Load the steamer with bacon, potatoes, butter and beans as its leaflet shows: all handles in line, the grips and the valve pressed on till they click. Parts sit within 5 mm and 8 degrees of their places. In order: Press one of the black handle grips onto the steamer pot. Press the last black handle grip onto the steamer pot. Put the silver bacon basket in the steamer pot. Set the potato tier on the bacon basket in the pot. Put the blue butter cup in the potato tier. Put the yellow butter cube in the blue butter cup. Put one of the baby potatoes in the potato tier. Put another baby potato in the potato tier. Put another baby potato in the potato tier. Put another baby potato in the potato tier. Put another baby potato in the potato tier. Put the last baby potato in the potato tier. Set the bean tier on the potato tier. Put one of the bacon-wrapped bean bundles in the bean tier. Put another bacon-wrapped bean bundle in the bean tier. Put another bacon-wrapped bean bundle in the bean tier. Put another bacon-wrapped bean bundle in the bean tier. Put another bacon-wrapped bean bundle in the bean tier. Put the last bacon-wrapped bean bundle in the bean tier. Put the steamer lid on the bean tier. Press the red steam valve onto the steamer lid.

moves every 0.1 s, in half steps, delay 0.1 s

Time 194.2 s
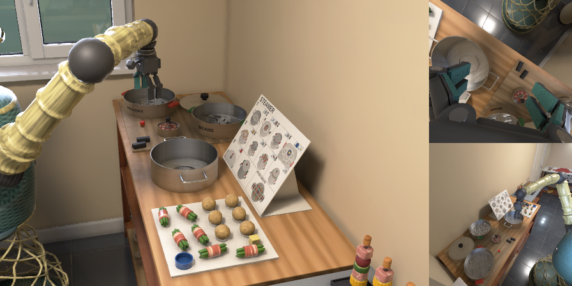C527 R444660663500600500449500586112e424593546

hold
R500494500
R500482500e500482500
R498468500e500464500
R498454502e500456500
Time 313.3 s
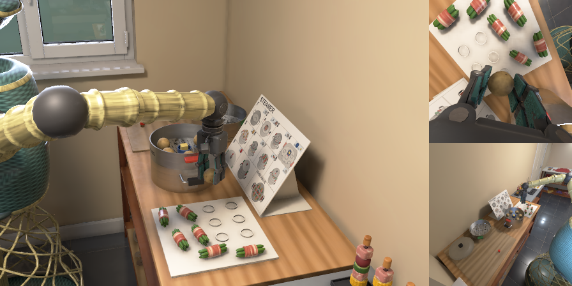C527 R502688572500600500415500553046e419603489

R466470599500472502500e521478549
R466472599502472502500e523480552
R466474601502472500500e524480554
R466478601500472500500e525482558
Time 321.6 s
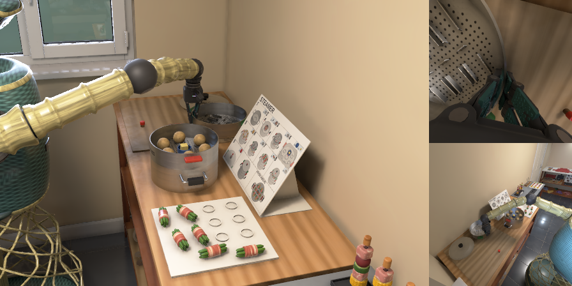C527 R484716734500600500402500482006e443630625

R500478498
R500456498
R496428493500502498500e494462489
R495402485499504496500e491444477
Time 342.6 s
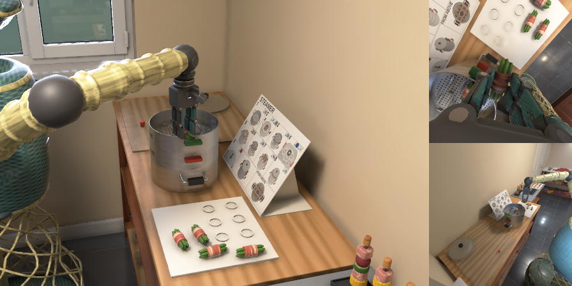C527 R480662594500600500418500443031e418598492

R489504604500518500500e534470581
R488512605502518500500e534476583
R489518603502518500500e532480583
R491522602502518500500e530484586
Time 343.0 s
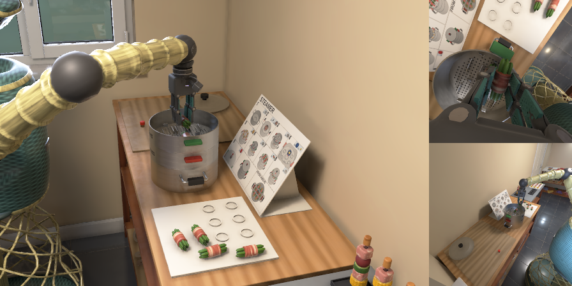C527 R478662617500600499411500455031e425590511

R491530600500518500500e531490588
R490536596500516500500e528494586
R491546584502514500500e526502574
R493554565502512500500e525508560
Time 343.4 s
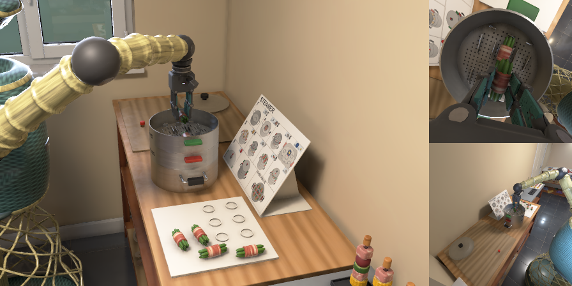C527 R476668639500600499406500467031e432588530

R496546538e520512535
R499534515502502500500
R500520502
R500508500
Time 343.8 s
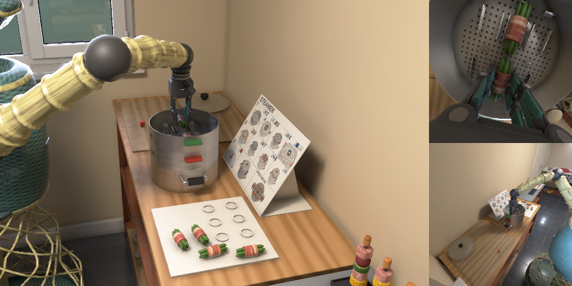C527 R475678648500600499404500473031e436590539

hold
hold
hold
hold
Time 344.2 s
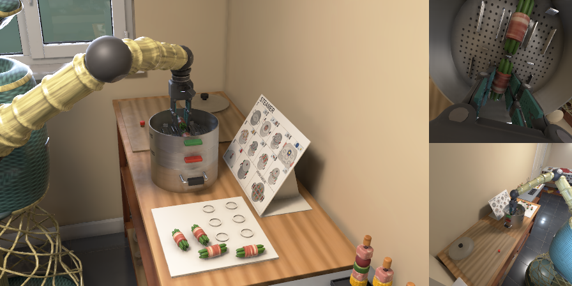C527 R475679648500600500404500473031e436590539

hold
hold
hold
R500508502500502500500
R498516502
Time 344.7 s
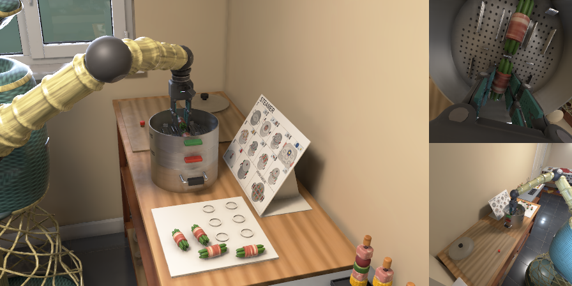C527 R475679648500600500404500473031e436590539

R498520502
R500516500
R500508500
hold
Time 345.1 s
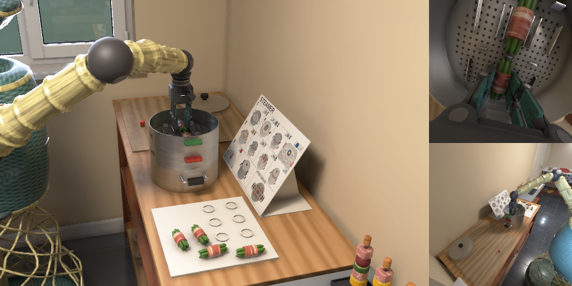C527 R475683649500600500404500473031e437591540

hold
R498500500500500500506
hold
hold
hold
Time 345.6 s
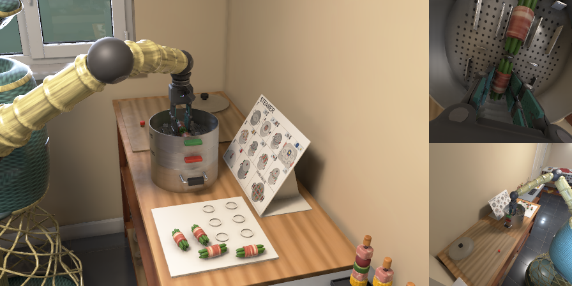C527 R475683649500600500404500473037e437591540

R500490500
R500472500
R499446496e486486491
R501422487e480480482
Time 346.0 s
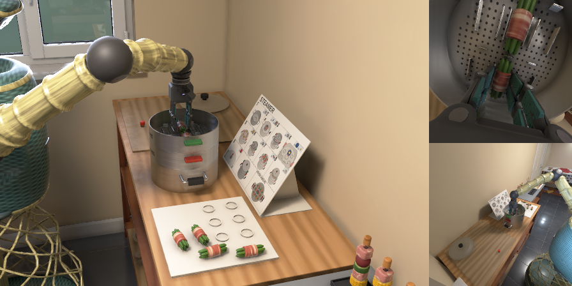C527 R475680649500600500404500473037e436590540

R507418466500498500500e474478465
R511430438e471484443
R515450415500496500511e472496426
R518474400500494500500e474508418
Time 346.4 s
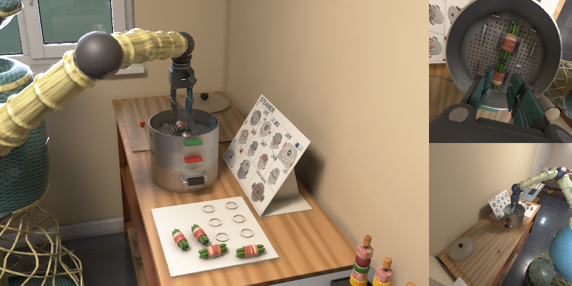C527 R477664641500600500404500473037e431586532

R519492398498494500500e476516415
R519506398498496500500e476522417
R517516398498496500500e477526419
R519520396498494500500e477530421
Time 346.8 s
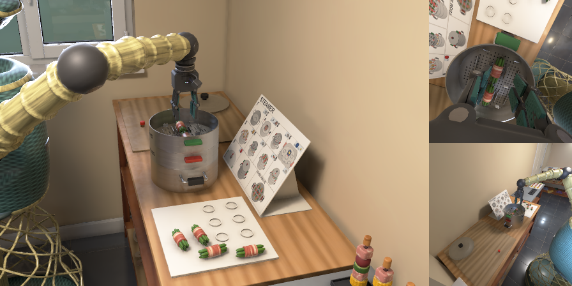C527 R481661619500600500405500469048e425589513

R519522398500494500500e476532423
R518528400500496500500e474536426
R518530400498496500500e473538430
R518534402498494498500e472538434
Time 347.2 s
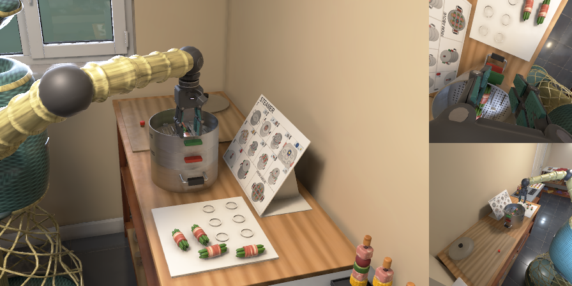C527 R485666596500600501406500465048e420597496

R516536403e472538436
R516538403498496500500e473540438
R517542404498494500500e474542444
R517548408500494500500e472544447
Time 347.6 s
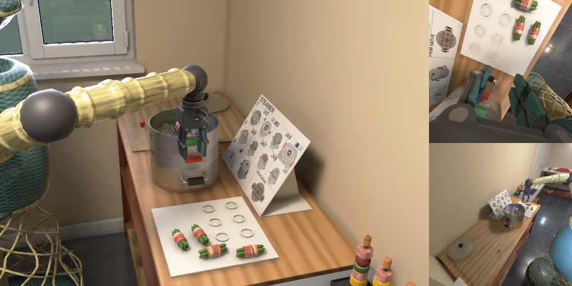C527 R488674574500600500408500462048e413605481

R516552411500496500500e473544450
R517556415498496498500e476544456
R514566421498496498500
R513576428
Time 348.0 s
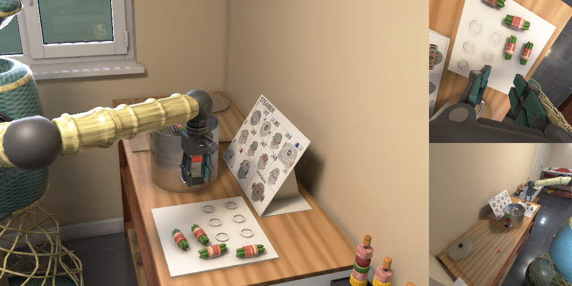C527 R492686554500600500409500458048e408615470

R510580441500498500500
R507582458e498540480
R503572477e503536487
R502550489
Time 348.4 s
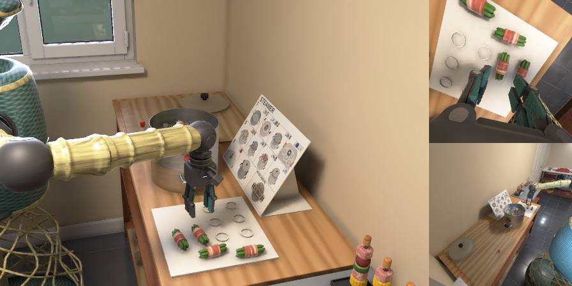C527 R494703541500600500410500456048e405625464

R500528498500498498500
R498512502
R498504502
hold
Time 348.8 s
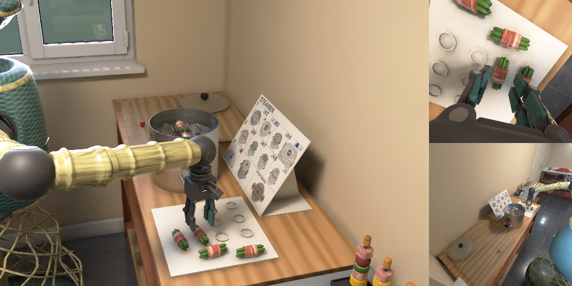C527 R495711539500600500410500455048e406628463

hold
hold
R500510502
R500524502500498500500
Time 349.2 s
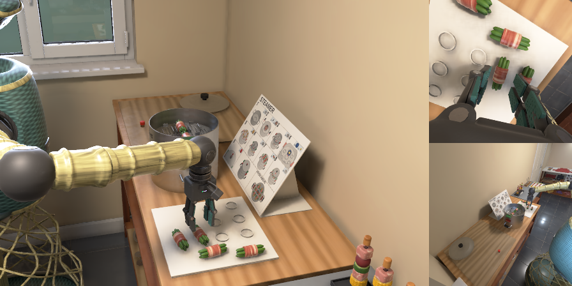C527 R495712539501600500410501455048e406628463

R500536500
R500540500
R498534500
R498522500
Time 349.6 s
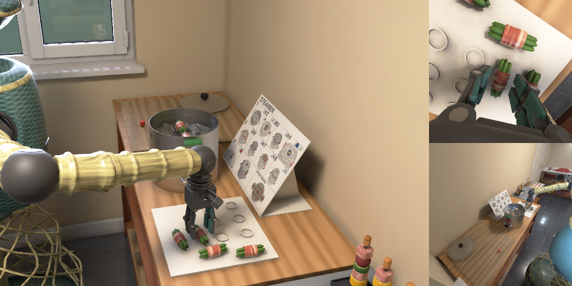C527 R495720539500600500411500455048e407629463

R500510502
R500502502
hold
R498498500500500500481
hold
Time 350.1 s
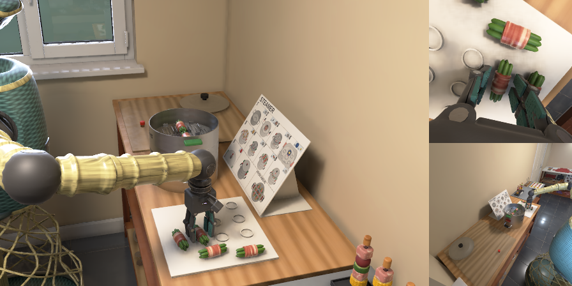C527 R495722539500600500411500455048e408630464

hold
hold
hold
hold
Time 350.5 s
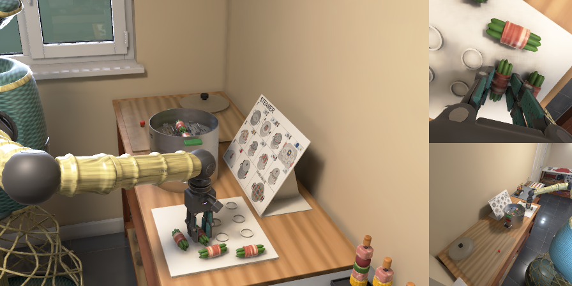C527 R495722539500600500411500455031e408630463

R500496502
R499480506e500498502
R497460513e496490501
R490438531500502500500e500476508
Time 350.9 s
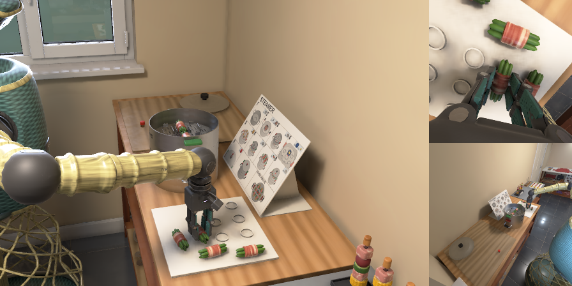C527 R495719540500600500411500455031e408630463

R484422548498504500500e503466516
R480416561498504500500
R480416568500504500500
R480418570500504502500
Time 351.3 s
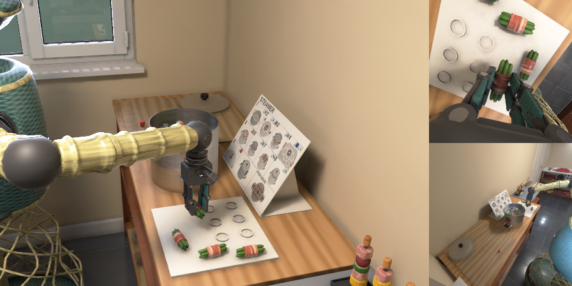C527 R491703551501600500410500457031e408623466

R480422570500504502500e513458532
R478422572500506500500e513458534
R477424572500506500500e512454536
R477422574500504502500e513452542
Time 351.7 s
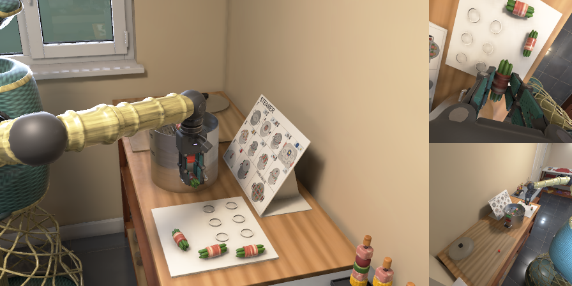C527 R487685566501600500408500461031e410613473

R477424574500504502500e513454544
R479424576500506500500e512452545
R477426576500506500500
R476428579500506500500
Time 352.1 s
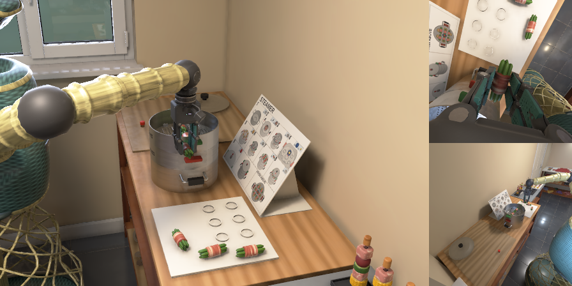C527 R482669582500600499407500464031e413602483

R476432581502506500500
R475440585502506502500e512458557
R474450589500506502500e517462562
R473476594500506500500e520466567
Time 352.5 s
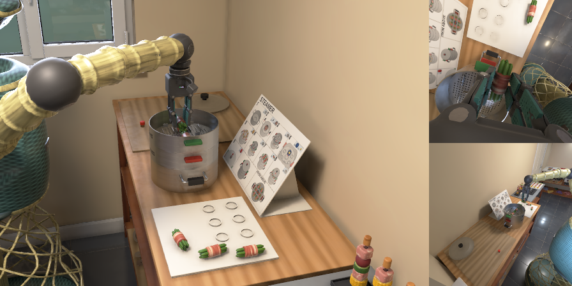C527 R476655600500600500405500469031e415591495

R471506594500506500500e522474567
R475546577e528492555
R485578554502504500500e533510538
R492596530e533522522
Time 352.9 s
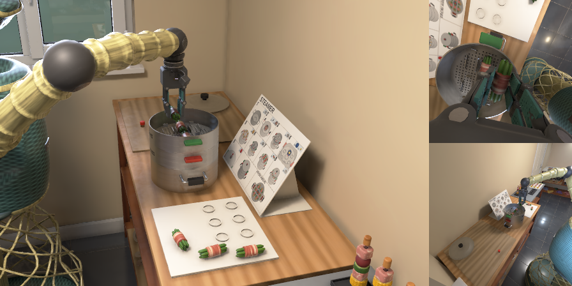C527 R471659619500600499404500472031e420586510

R495592513e529526512
R497570505e522522506
R498544502e513516501
R500522500500500500500
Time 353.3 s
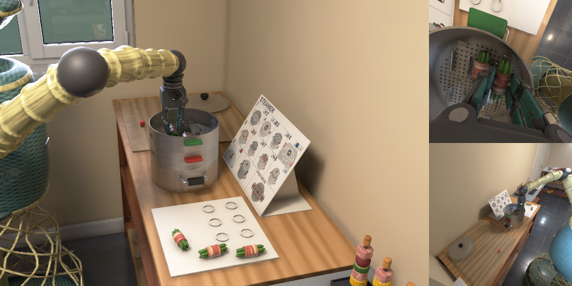C527 R470676622500600500404500473031e426590514

R498510500
hold
hold
R500500500
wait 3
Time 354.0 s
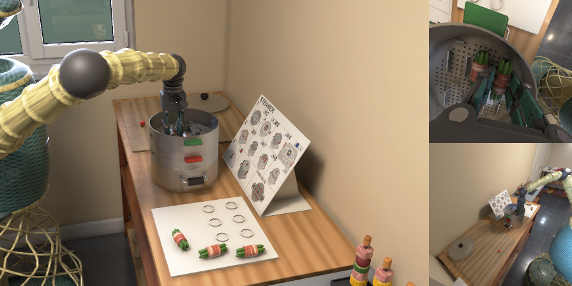C527 R470679622500600500404500473031e427591514

hold
R498508500
R498518498500502500500
R498522500
R500518500
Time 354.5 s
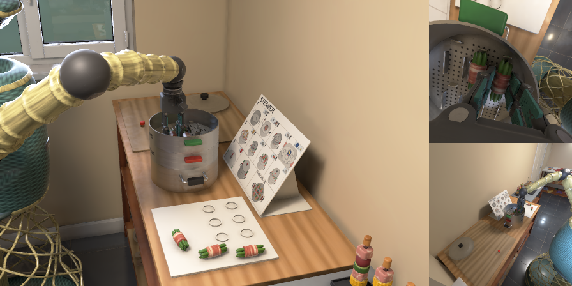C527 R470681621500600500403500474031e428591514

hold
hold
hold
R498500502500500500506
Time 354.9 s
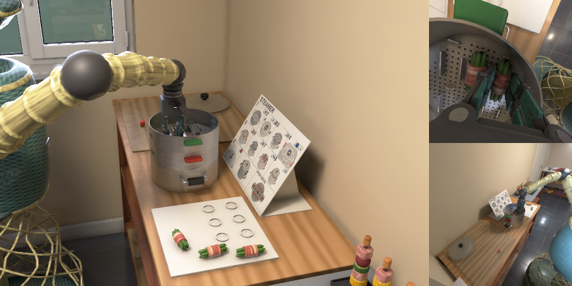C527 R470683621500600500403500474031e428592514

hold
hold
hold
R500490500
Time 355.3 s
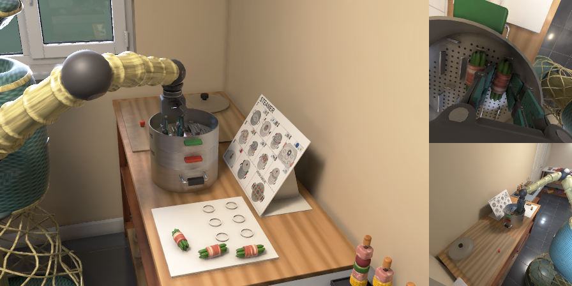C527 R470683622500600500403500474037e428592514

R500472500
R501448496e485490489
R500426490e478484482
R504424469500498500500e471486467
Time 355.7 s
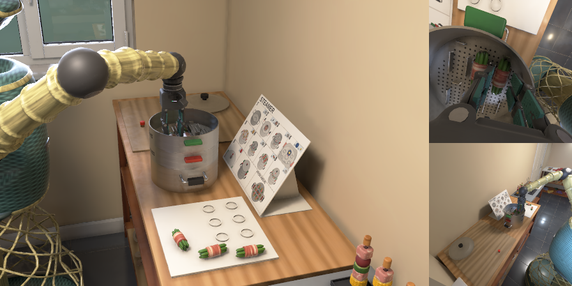C527 R470675621500600500403500474037e426590513

R508438439500496500500e464496446
R510468414500494500511e464514428
R512498401500494500500e467528421
R511522399500496500500e469536423
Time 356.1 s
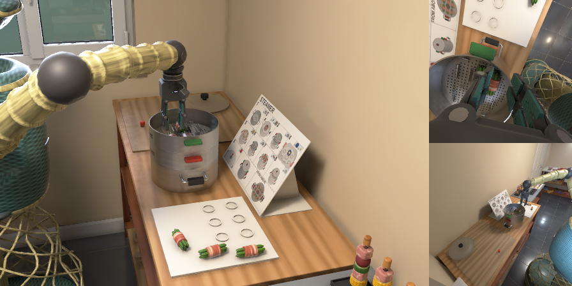C527 R471664606500600500404501471045e419590502

R513534405498494500500e472540426
R511540408498494500500e473542432
R511546408498496500500e472546434
R510550410500496500500e470548437
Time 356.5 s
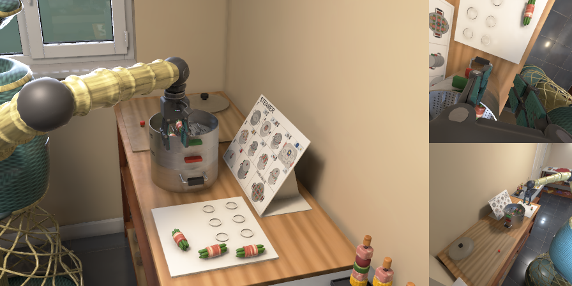C527 R474672585500600500406500467048e413599485

R510552412500494500500e471548439
R510554414e471548443
R510556414498496500500e470550447
R510556414498494500500e469550449
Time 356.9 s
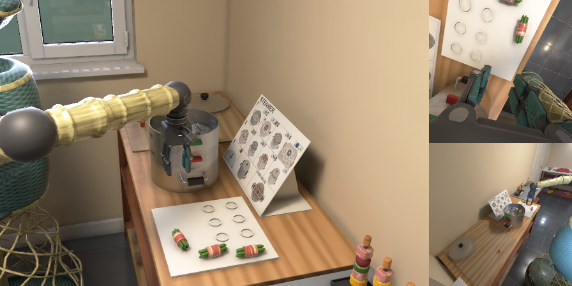C527 R476684566500600501407500464048e406610471

R511556416498494498500e467550452
R509558416498496498500e466550454
R507560419500496500500
R509562427500496500500
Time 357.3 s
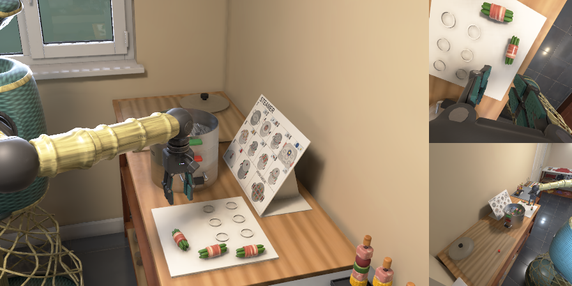C527 R479697547500600500408500460048e399621461

R509562435498496498500
R505554454
R501536475
R500520490
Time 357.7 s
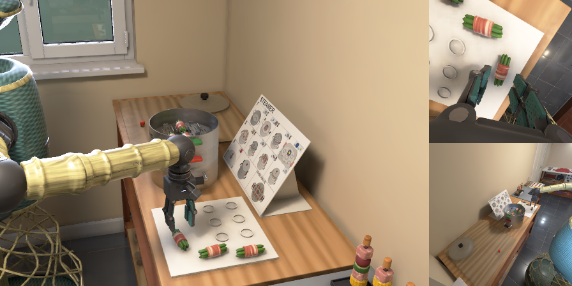C527 R480710534500600500409500458048e393630454

R502510498500500500500
R500504502
hold
hold
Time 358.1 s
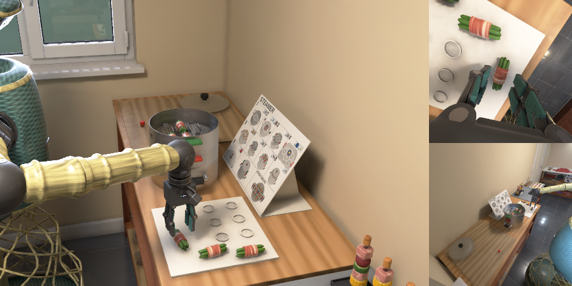C527 R480712533500600500409500458048e393631454

hold
R500510502500498500500e502510498
R500524500
R500536500500498500500
R500538502
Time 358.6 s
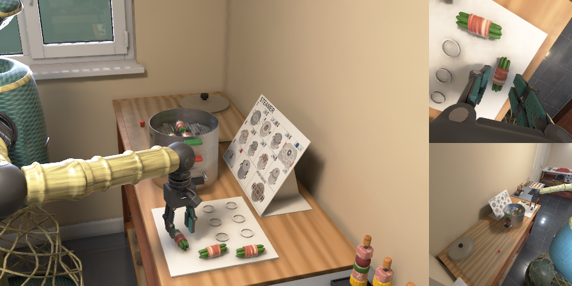C527 R480714533500600500410500457048e394632454

R498532502
R498522500
R498510500
hold
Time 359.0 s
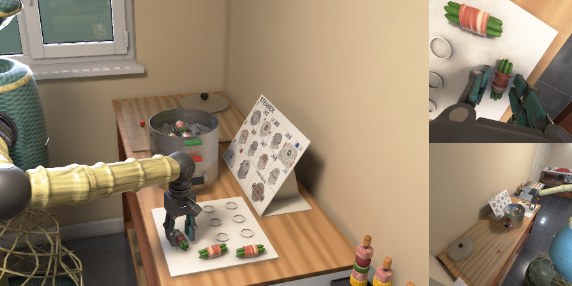C527 R480721533500600500410500456048e395634454

hold
R500498502500500500481
R500500500
hold
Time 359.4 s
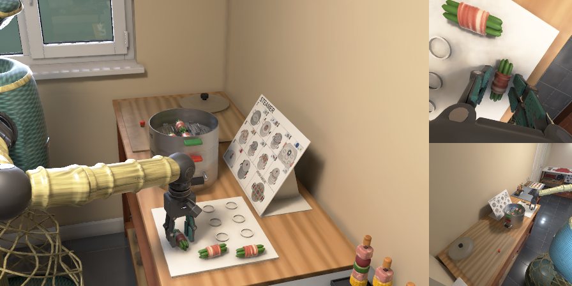C527 R480722533500600500410500457038e395634454

hold
R500490502
R499472506
R502448518e501486504
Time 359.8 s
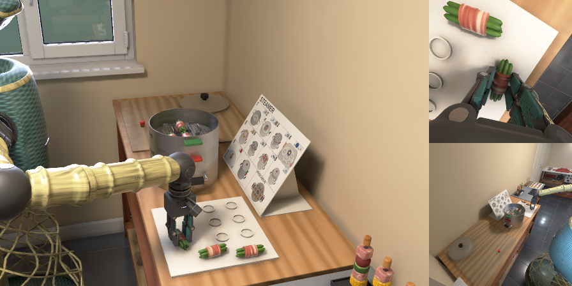C527 R480721533500600500410500457031e395634454

R504426536
R507418554500502500500
R509416563498504500500
R509418570498504500500e533450540
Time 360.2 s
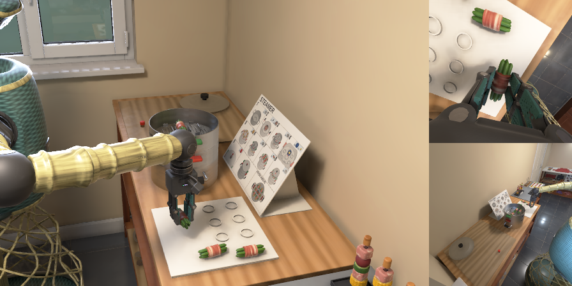C527 R481705542500600500409500458031e397627457

R509422574500504500500
R510426576502504500500
R510426578500504500500
R511426580500504500500e534450556
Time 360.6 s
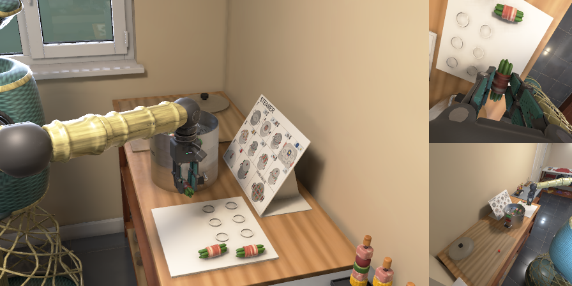C527 R484688558500600500408500460031e404616467

R511430581500504502500e534456556
R511432581502504502500e533456558
R511432581500504500500e529454561
R511432581500506500500e528454566
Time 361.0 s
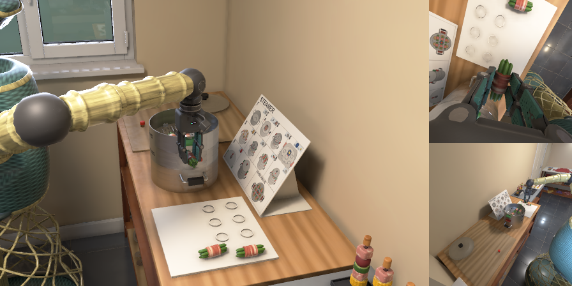C527 R486673575500600500407500463031e412605480

R512434583e526456566
R512438585500504500500e527458570
R512442587500506500500e526460572
R512450594e526464576
